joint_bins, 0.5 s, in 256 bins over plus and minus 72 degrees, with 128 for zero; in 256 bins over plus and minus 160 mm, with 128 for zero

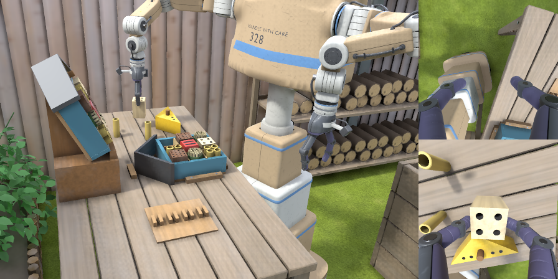R joints 97 80 -123 100 -64 -3 -119, 276 -522 122, 0 0 -100, -66 -75 0, 46, tips 0 -31 146, 0 32 146. L joints 105 54 -118 126 -72 -2 -29, 299 330 191, 0 0 -100, 99 -15 0, 68, tips 0 42 146, 0 -42 146. Torso joints 610. Base. Camera 1210 781 715, -65 -62 -44, -70 71 4

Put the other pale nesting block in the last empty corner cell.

132 107 141 150 114 129 162 64 128 128 128 128 128 128 128 128 128 128 128 128 128 138 128 128 128 128 128 128 128 128 128 128
